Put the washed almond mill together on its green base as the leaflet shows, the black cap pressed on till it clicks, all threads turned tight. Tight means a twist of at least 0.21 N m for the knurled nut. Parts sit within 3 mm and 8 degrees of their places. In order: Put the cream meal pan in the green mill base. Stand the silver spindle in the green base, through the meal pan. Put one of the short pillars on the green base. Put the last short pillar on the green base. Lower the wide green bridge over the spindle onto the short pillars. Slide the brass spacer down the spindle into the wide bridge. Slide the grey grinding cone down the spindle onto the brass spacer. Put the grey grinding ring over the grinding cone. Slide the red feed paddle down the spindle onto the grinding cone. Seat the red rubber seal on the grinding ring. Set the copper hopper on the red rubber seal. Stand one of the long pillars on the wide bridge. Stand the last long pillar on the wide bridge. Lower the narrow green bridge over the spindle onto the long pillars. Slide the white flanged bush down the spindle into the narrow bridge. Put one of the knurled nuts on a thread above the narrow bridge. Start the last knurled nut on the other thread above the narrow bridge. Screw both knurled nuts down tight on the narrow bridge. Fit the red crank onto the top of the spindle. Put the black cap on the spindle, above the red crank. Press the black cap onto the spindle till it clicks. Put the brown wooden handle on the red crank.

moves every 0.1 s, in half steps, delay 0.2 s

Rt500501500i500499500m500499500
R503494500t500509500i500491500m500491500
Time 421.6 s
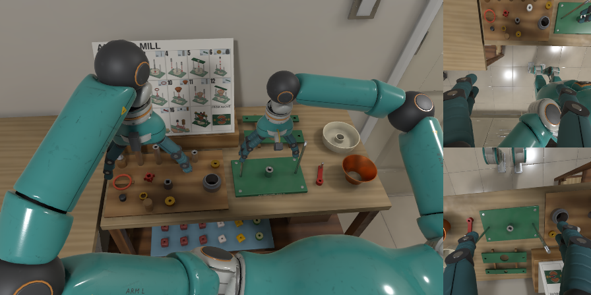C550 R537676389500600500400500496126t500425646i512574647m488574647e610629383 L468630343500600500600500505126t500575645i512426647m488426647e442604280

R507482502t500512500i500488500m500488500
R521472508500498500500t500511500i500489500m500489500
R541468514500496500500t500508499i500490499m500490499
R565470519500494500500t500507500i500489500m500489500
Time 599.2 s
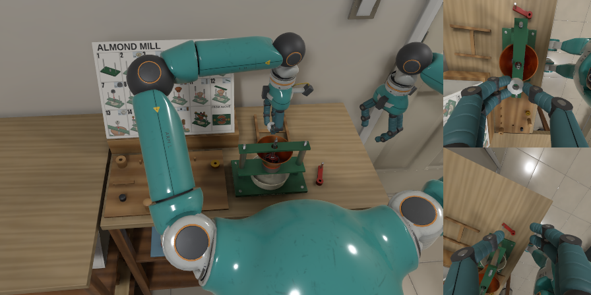C550 R611667406500600500552500415042t500470645i512529647m488529647e670631367 L540662402500600500509500400016t500516645i512482646m488484646e467606380

L503520500
L500510500
hold
hold
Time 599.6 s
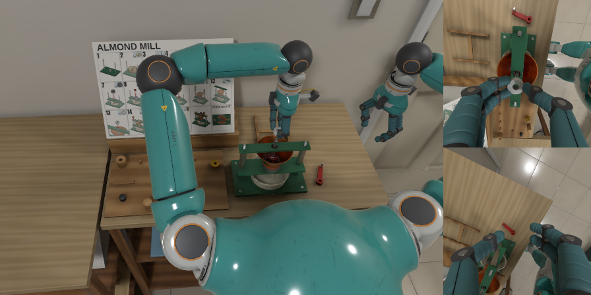C550 R611667406500600500552500415042t500470645i512529647m488529647e670631367 L543666402500600500509500400016t500516645i512482646m488484646e471607382

hold
L499510499501500499500
L497518497
L497524497501500499500
L499526499
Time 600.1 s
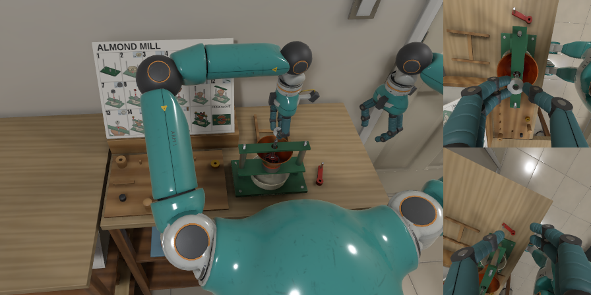C550 R611667406500600500552500415042t500470645i512529647m488529647e670631367 L543667402501600500509500400016t500516645i512482646m488484646e470607382

L500528500
L500528500e501506504
L500530500e503504503
L499528501
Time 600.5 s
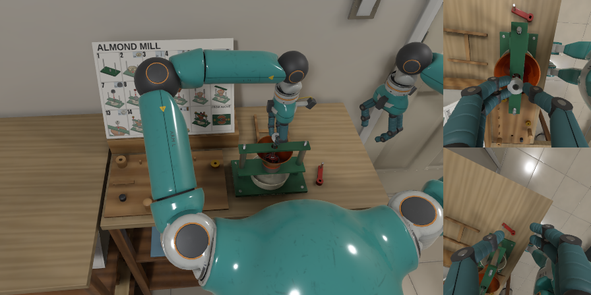C550 R611667406500600500552500415042t500470645i512529647m488529647e670631367 L543673401502600501509501400016t500516645i512482646m488484646e469610384

L499526501
L500520500
L500512500
L500504500
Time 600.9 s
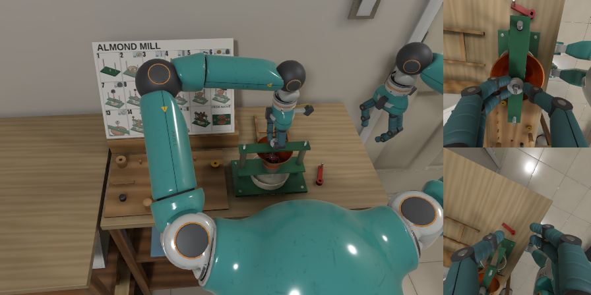C550 R611667406500600500552500415042t500470645i512529647m488529647e670631367 L543679401502600501509500400016t500516645i512482646m488484646e469611385

hold
hold
Lt500492497i500506498m500506498
Lt500499500i500501500m500501500
Lt500501500i500499500m500499500
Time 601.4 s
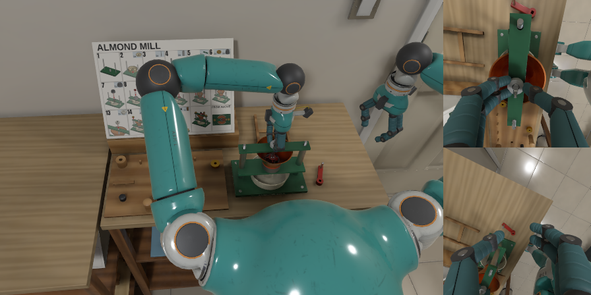C550 R611667406500600500552500415042t500470645i512529647m488529647e670631367 L543680401502600501509501400016t500516645i512482646m488485646e469612385

Lt500502500i500497500m500497500
Lt500503499i500496500m500496500
Lt500508499i500492500m500490500
Lt500511499i500490500m500486500
